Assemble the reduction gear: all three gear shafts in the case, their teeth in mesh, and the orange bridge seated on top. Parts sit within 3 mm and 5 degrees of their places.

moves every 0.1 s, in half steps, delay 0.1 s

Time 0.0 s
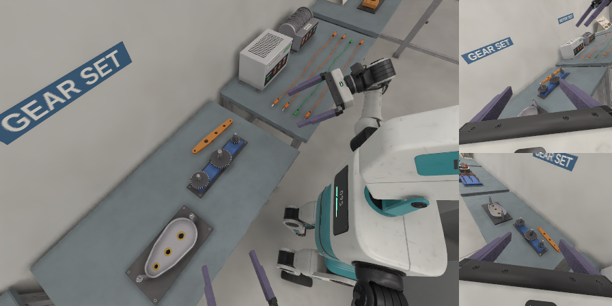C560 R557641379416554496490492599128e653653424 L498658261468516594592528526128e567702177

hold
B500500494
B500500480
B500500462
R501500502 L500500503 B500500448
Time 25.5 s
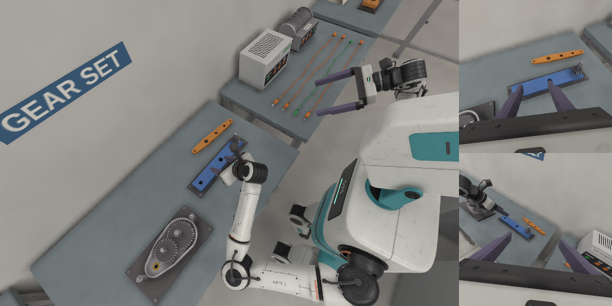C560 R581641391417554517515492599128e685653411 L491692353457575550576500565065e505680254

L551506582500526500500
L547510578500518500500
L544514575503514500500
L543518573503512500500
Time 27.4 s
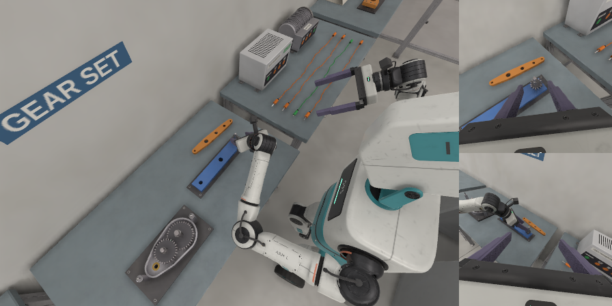C560 R581641391417554517515492599128e685653411 L512700388472574561591500542065e514680281

L491522517
L488536527
L486546534
L486544534
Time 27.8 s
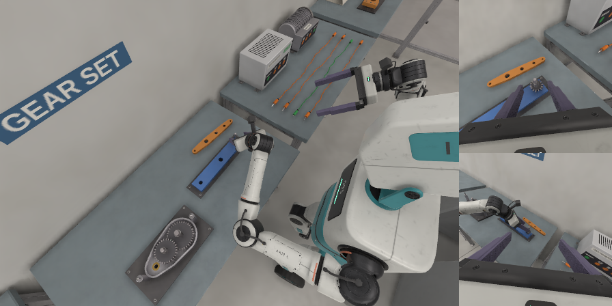C560 R581641391417554517515492599128e685653411 L509705393472575560591500542065e516682283

L487534528
L491524520
L494514512
L498506504
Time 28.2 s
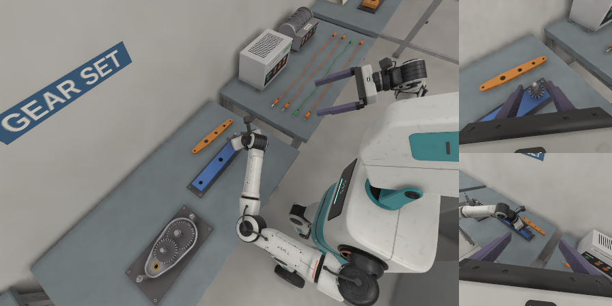C560 R581641391417554517515492599128e685653411 L507712398472575560591500542065e518683286

hold
L500500500
L500500500500500500460
L500500500500500500460
L500500500500500500460
hold
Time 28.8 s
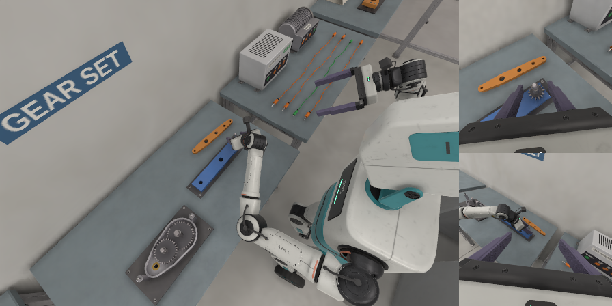C560 R581641391417554517514492599128e685653411 L507713399472574561591500542065e518683286

L500500500500500500460
L500500500500500500466
hold
hold
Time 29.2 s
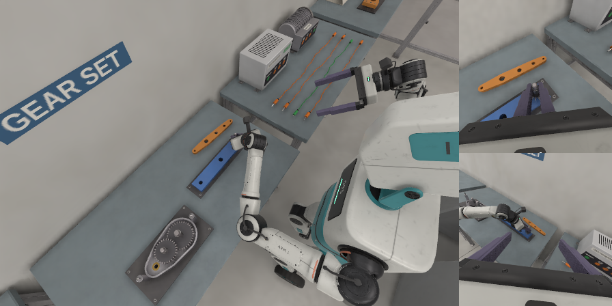C560 R581641391417554517514492599128e685653411 L507713399472574561591500542017e518683286

hold
hold
L500486500
L500470500
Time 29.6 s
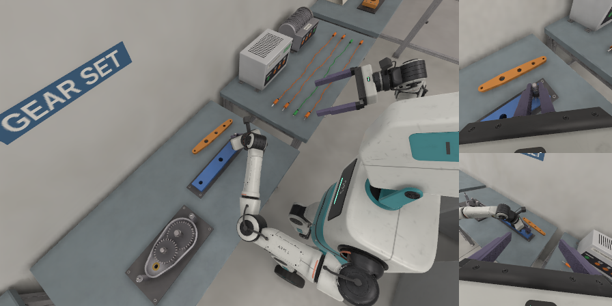C560 R581641391417554517515492599128e685653411 L507713399472574561591500542017e518683286

L500438500500498500500
L499412498501496502500
L493396488501496502500
L486398473500494500500
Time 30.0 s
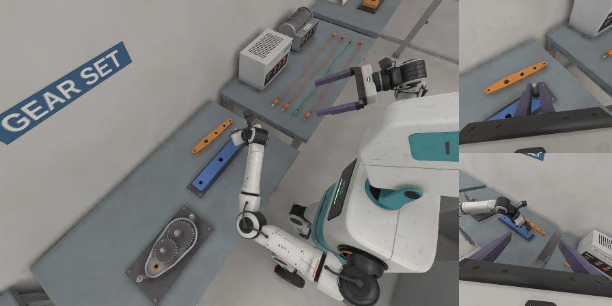C560 R581641391417554517515492599128e685653411 L506698398471574560590500544017e517674288

L470418450500488500500e482470484
L457444430500484500500
L447472414500480500500
L442488405500478500500
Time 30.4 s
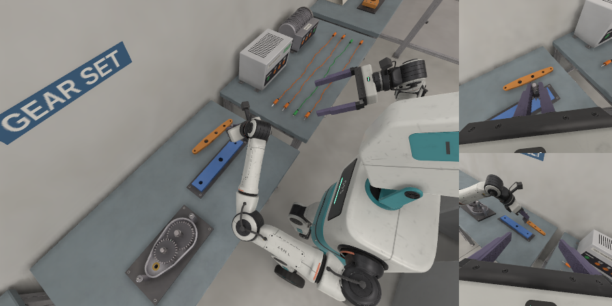C560 R581642391417554517514492599128e685653411 L501684388466574558586500550017e513670284

L441498401500478500500
L440502399500480500500
L439502398500482500500
L440502397500482500500
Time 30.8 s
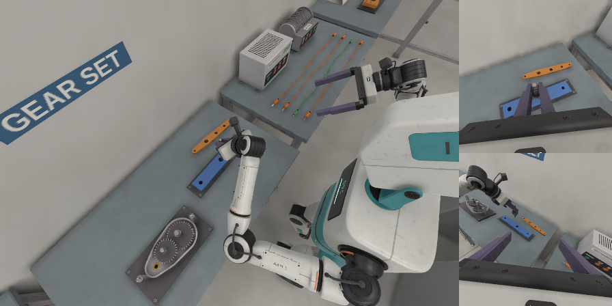C560 R581641391417554517514492599128e685653411 L486682365457574551576500564017e505673265

L442500398500480500500
L440500399499480498500
L440500399499482498500e495510427
L443500400498482501500
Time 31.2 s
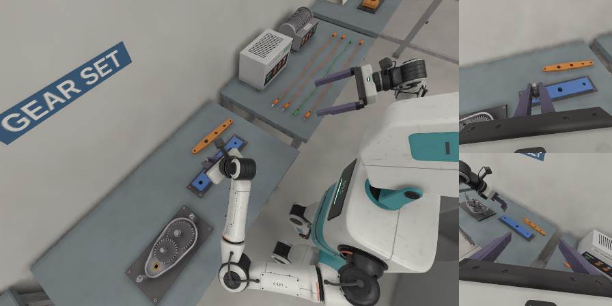C560 R581641391417554517514492599128e685653411 L473682342450574545567499575017e503675248

L443500400498480501500
L442500398500480500500
L442498398500482500500
L443498400500482500500
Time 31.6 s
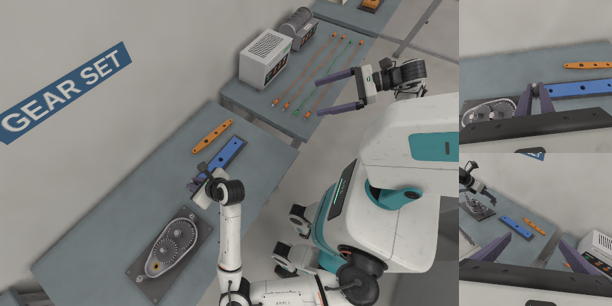C560 R581641391417554517514492599128e685653411 L461682320445574538556500583017e504675231

L443498400500480500500
L443500400498480501500
L443498400498482501500
L444498399500482500500
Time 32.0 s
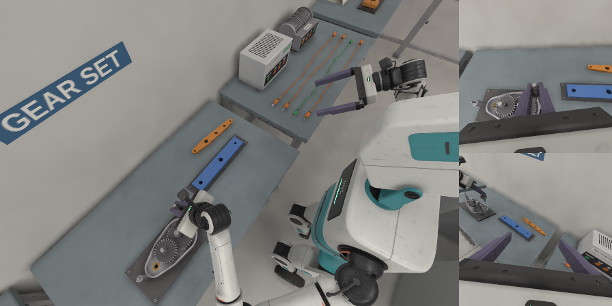C560 R581641391417554517514492599128e685653411 L448682298440574529543500590017e508674217

L444498399500480500500
L444500399498480501500
L444502401498478501500
L449508408500474500500
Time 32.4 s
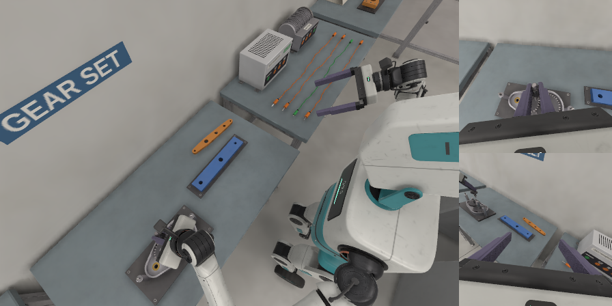C560 R581641391417554517514492599128e685653411 L436683276436574520530500595017e512672207

L459526423500480500500
L468544441
L480562462500494503500
L491572482498494501500
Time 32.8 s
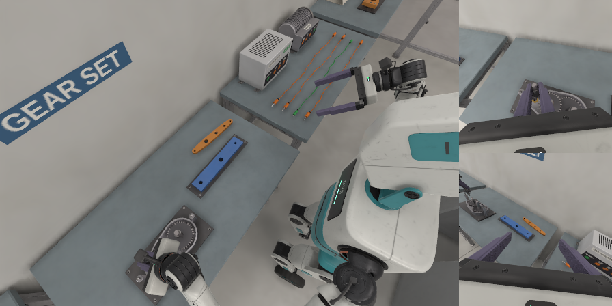C560 R581641391417554517514492599128e685653411 L428688262435575513519500598017e515672202

L499562496500496500500
L502540499500496500500
L502520499
L503508503
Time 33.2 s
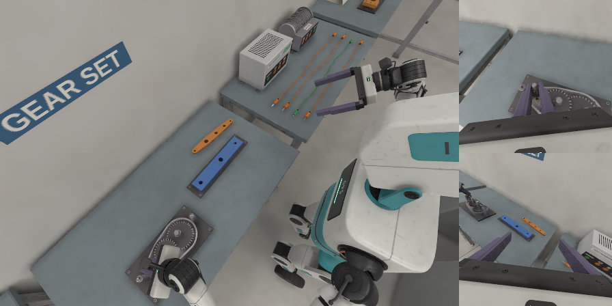C560 R581641391417554517514492599128e685653412 L426702259434574510515500599017e518675199

L501504502
hold
hold
hold
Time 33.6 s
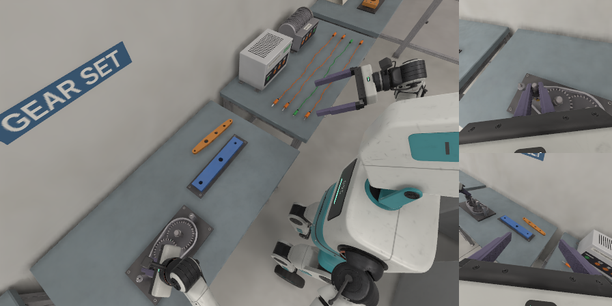C560 R581641391417554517514492599128e685653412 L426703259434574510515500599017e518676199

L502502499
L502508499
L504514499502502499500
L504518499
L502520499
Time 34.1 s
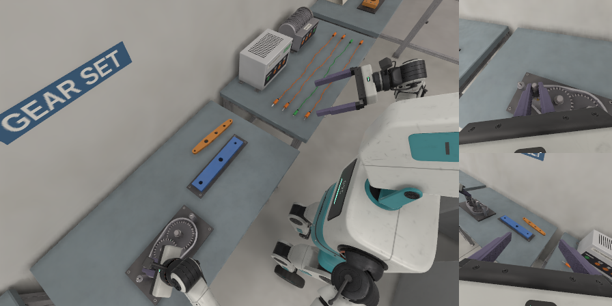C560 R581641391417554517514492599128e685653412 L427706259434575511516500599017e519676198

L500520500
L500516500
L503516500
L503512500
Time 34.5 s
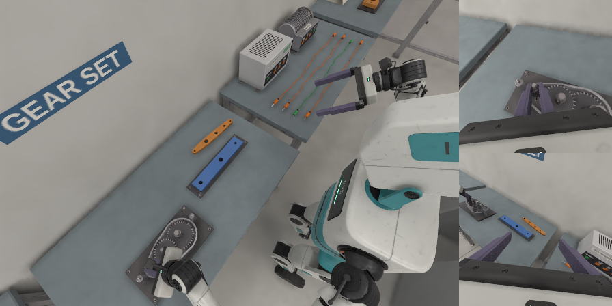C560 R581641391417554517514492599128e685653412 L427710259434575511516500599017e520677197

L501508502
hold
hold
L500504500500500500512
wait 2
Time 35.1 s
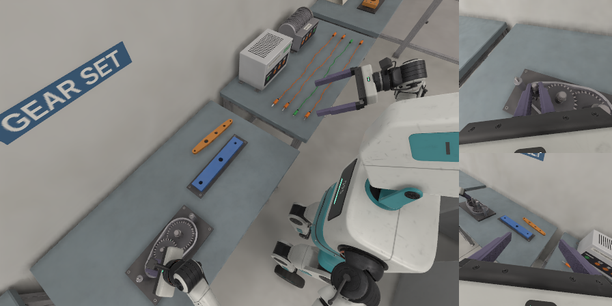C560 R581641391417554517514492599128e685653412 L427711259434574511516500599017e520677197

hold
hold
hold
L503496500
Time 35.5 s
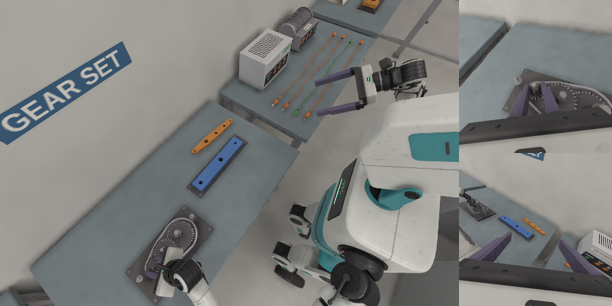C560 R581641391417554517515492599128e685653412 L427712259434574511516500599029e520677197

L507484499
L510468497500500500510
L517446496
L526428497500500500539
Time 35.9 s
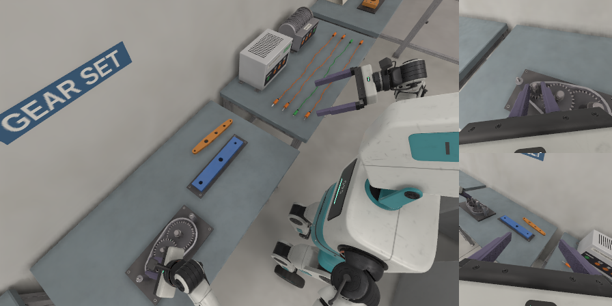C560 R581641391417554517515492599128e685653412 L429705259434574511516500599037e520675196

L535418495
L543418493
L552422494
L557432495
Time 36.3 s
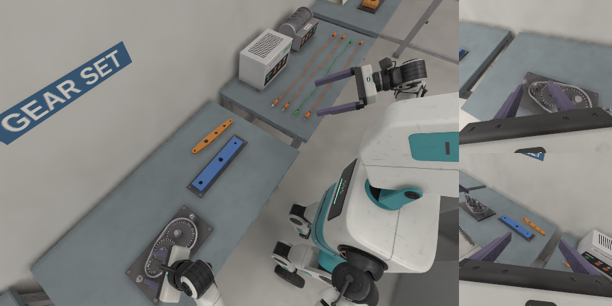C560 R581641391417554517515492599128e685653412 L439688258434574511516500599068e521669194

L549448494
L535466495
L519484498
hold
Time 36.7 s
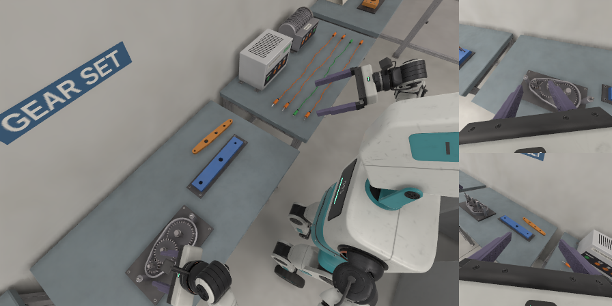C560 R581641391417554517514492599128e685653412 L446679257434574511516500599068e522667192

hold
hold
B500500497
B501500489
B503500477
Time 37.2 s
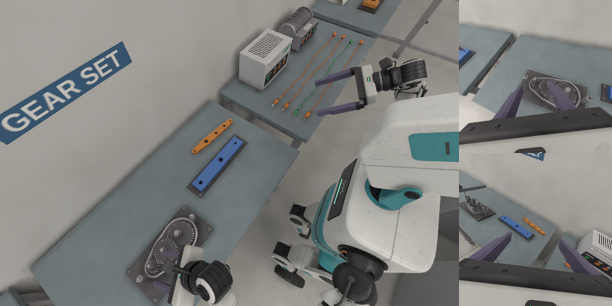C560 R581641391417554517515492599128e685653411 L447679257434574511516500599068e522666192

L500500503 B505500464
R501500502 B506500453
L500500503 B507500443
B508499436
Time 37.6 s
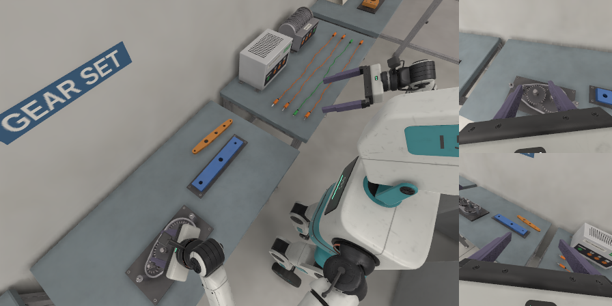C560 R592641396420554527527492596128e700654402 L442679280436574519528500596068e506667209

L500500503 B509499430
B509499426
B509500423
R502500499 L500498500500500500500 B509500424
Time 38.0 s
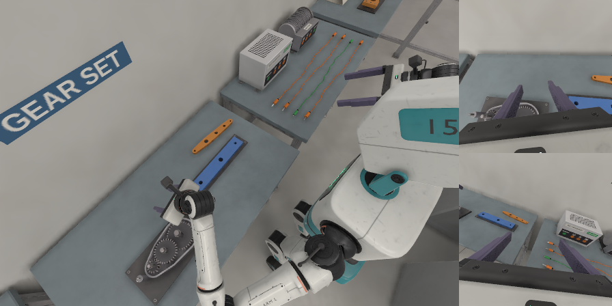C560 R613641402428554544547492588128e720654383 L441680322442575532548500588068e488667240

B509499426
L500500500 B509499431
B508500437
B507500446
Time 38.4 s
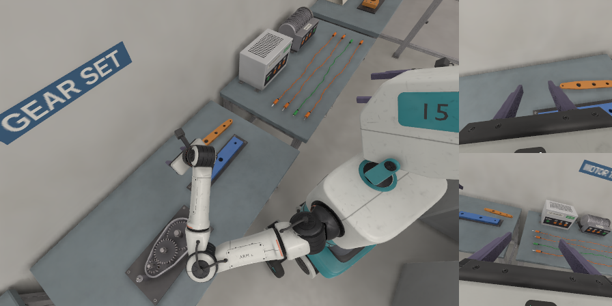C560 R634641404439554558565492576128e734654362 L449679363450575544566500575068e477667271

L497500497 B506500456
R498500501 B504500467
L500500497 B502500478
B501500490
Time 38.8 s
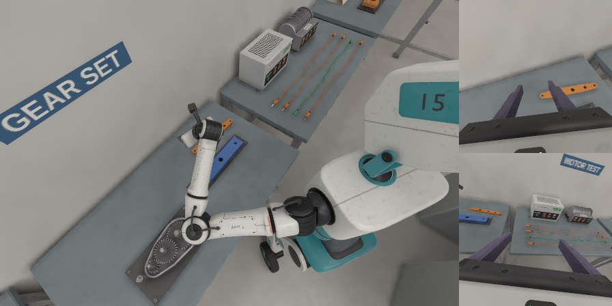C560 R646641402447554565574492567128e740653351 L457679384456575550575500566068e474667287

L499498496
L499500498
hold
hold
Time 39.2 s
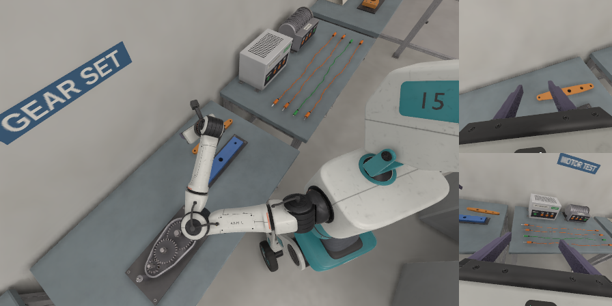C560 R647641402447554566574492566128e740653351 L458679385456575550576500566068e474666287

L504502505497512500500
L505504509493526498500
L508506514489540496500
L514508517486550496500
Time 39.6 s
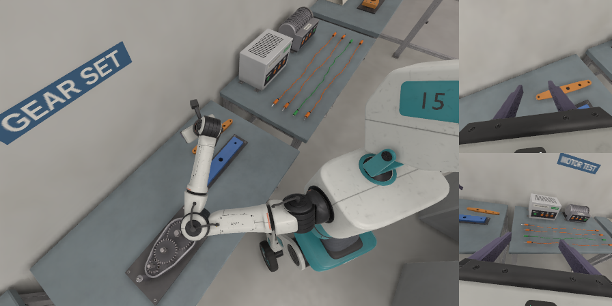C560 R647641402447554566574492566128e740653351 L459680386464577553584501555068e474666286

L515508519486556496500
L515508519489556496500
L515508519492558496500
L514508517495558497500
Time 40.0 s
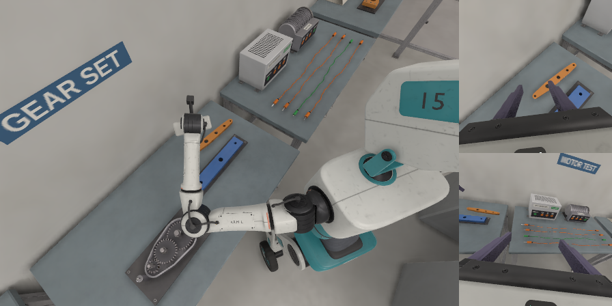C560 R647641402447554566574492566128e740653351 L461682390486582555598502521068e474667290

L514508517499558496500
L515508516502558496500
L515510516506558498500
L517516517510558497500
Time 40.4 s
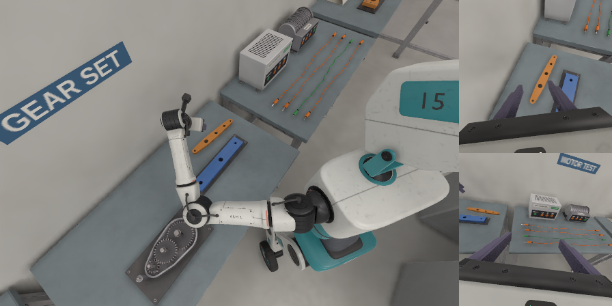C560 R647641402447554566574492566128e740653351 L465684394517583553596498472068e475669300

L518528519512556496500
L516542520509552495500
L515564522506536498500
L516582523504518499500
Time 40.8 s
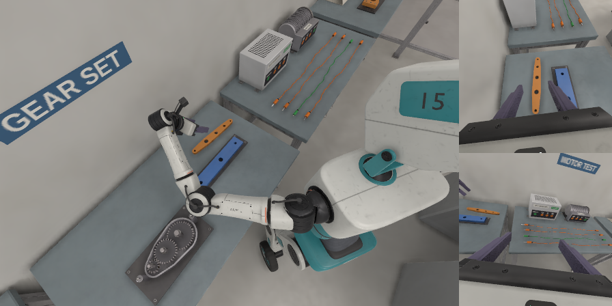C560 R647641402447554566574492566128e740653351 L469691398541578548577499436068e477672309

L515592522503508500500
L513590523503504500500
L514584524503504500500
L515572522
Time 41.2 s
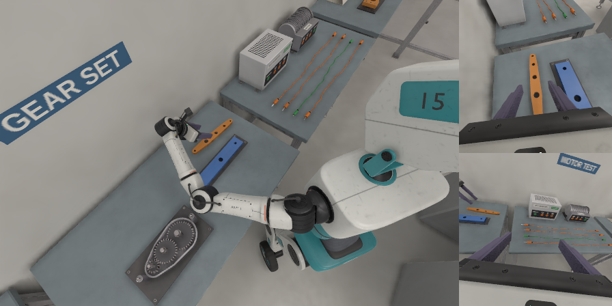C560 R647641402447554566574492566128e740653351 L472711403544577546573500431068e479680310

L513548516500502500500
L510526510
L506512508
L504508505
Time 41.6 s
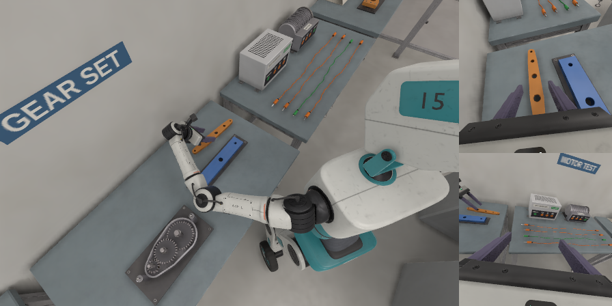C560 R647641402447554566574492566128e740653351 L474719406545576546572500430068e480682311

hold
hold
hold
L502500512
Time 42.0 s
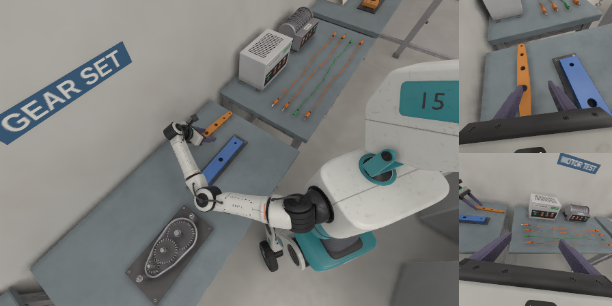C560 R647641402447554566574492566128e740653351 L475720407545577546572500430068e480683311

L500500523
L502500524500498500500
L501500520
L498502514
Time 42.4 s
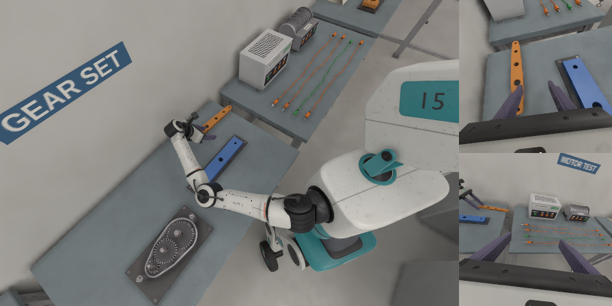C560 R647641402447554566574492566128e740653351 L475721411545576546572500431068e482682316

L499500508
L501500504
L500500503
hold
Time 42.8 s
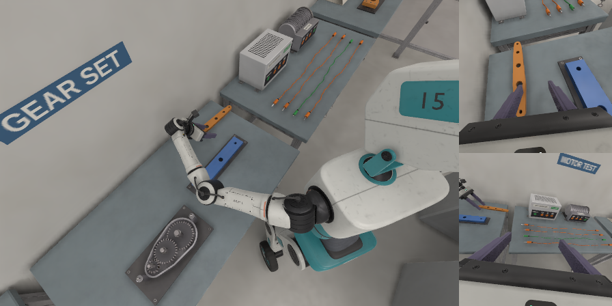C560 R647641402447554566574492566128e740653351 L475721413545576546572500431068e482682318

hold
hold
L500500510
L500500523
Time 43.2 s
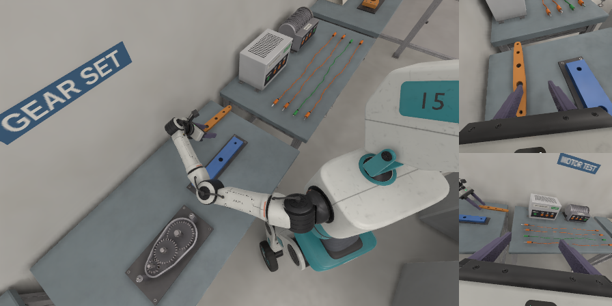C560 R647641402447554566574492566128e740653351 L475721414545576547572500431068e483682318

L500500541500498500500
L500500554
L500500561501498502500
L499500560501496502500
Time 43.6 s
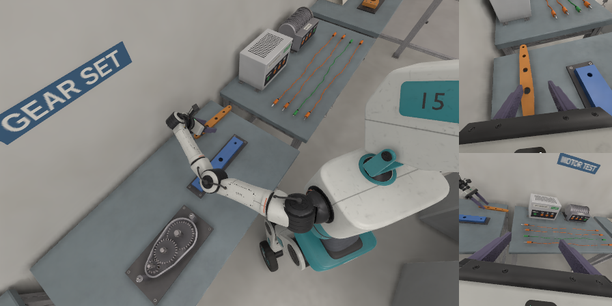C560 R647641402447554566574492566128e740653351 L475721424545576547573500432068e487677331

L497500544
L497498525
L498500514
hold
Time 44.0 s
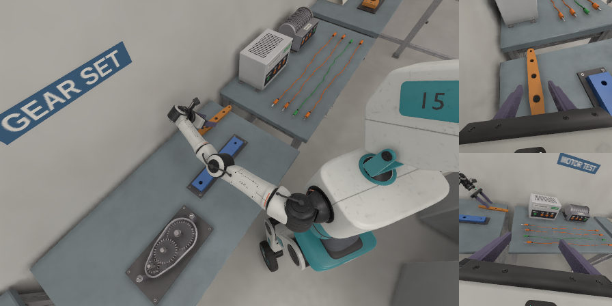C560 R647641402447554566574492566128e740653351 L475721431544576548574500432068e492672339

L499500506
hold
hold
hold
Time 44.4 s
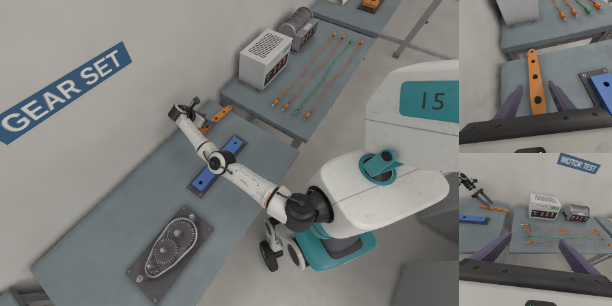C560 R647641402447554566574492566128e740653351 L475721432543576548574500433068e493670341

L503506503
L505510506
L510516510
L514522514
L515526516
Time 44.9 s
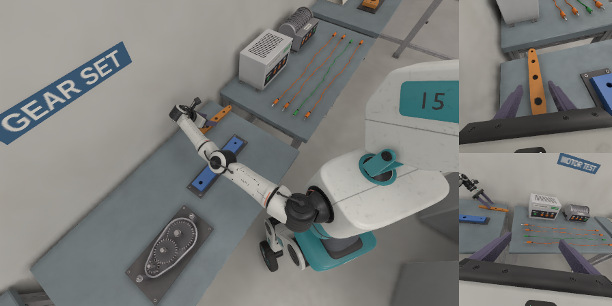C560 R647641402447554566574492566128e740653351 L476723433543576548574500433068e494670342

L513522516
L512518511
L508512507
hold
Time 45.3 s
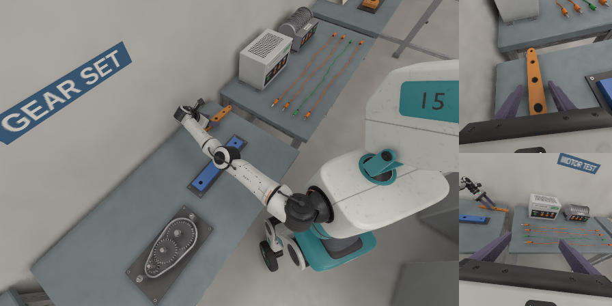C560 R647641402447554566574492566128e740653351 L479728436544576548574500433068e498670346

L501502502
hold
L500500500
hold
